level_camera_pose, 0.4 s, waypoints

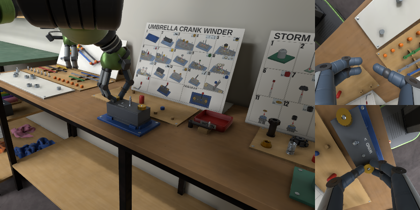R -117 228 633, -1 100 0, -80 -1 -60, 12, tips 0 -14 143, 12 13 145, -12 15 145. L -317 192 833, 0 100 -1, -20 1 98, 22, tips 0 20 130, 12 -19 131, -12 -19 130. Base. Camera 302, 2 37 93, 100 -5 0
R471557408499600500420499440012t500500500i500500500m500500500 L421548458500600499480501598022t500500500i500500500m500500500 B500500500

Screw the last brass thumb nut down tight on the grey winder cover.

R471557408500600500403500524000t500517493i500487495m500485494 Li500500501m500500501
